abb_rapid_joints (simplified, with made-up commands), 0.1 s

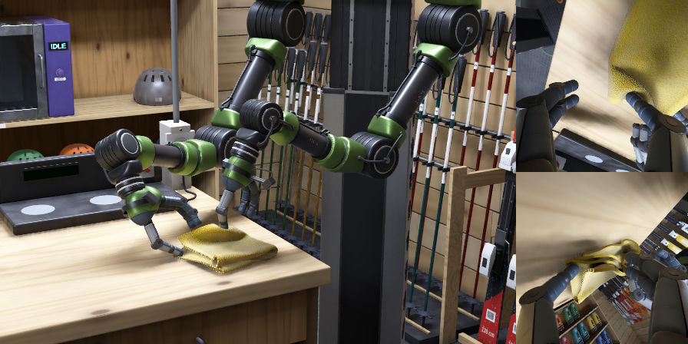R joints 20 35 72 32 -97 -162, 616 -282 939, -33 68 -65, -84 11 54, 66, tips 0 -42 146, 12 41 146, -12 41 146. L joints -40 34 85 -3 -86 -153, 527 -194 961, -22 -14 -97, 94 -30 -17, 68, tips 0 44 146, 12 -41 147, -12 -41 147. Torso joints 608. Camera 2268 364 1561, -93 -27 -26, -28 96 0
T_ROB_R: MoveAbsJ [20.5,34.8,71.5,31.7,-97.4,-162.1], v10, fine, tool0;
T_ROB_R: g_MoveTo 65.8;
T_ROB_R: Set_thumb [0.0,-42.2,145.9];
T_ROB_R: Set_index [11.5,40.7,146.2];
T_ROB_R: Set_middle [-11.5,40.8,146.4];
T_ROB_L: MoveAbsJ [-40.1,33.7,84.9,-2.9,-86.4,-153.3], v10, fine, tool0;
T_ROB_L: g_MoveTo 67.6;
T_ROB_L: Set_thumb [0.0,43.7,145.8];
T_ROB_L: Set_index [11.5,-41.2,146.6];
T_ROB_L: Set_middle [-11.5,-40.9,146.8];
Set_torso [608.0];

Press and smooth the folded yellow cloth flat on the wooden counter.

T_ROB_R: MoveAbsJ [20.4,34.9,71.2,31.5,-97.5,-162.1], v20, fine, tool0;
T_ROB_R: g_MoveTo 67.9;
T_ROB_R: Set_thumb [0.0,-43.7,146.2];
T_ROB_R: Set_index [11.5,41.0,146.2];
T_ROB_R: Set_middle [-11.5,41.3,146.3];
T_ROB_L: MoveAbsJ [-32.2,41.0,73.4,2.5,-84.6,-153.3], v500, fine, tool0;
T_ROB_L: g_MoveTo 66.6;
T_ROB_L: Set_thumb [0.0,42.6,145.8];
T_ROB_L: Set_index [11.5,-40.6,146.6];
T_ROB_L: Set_middle [-11.5,-40.6,146.7];
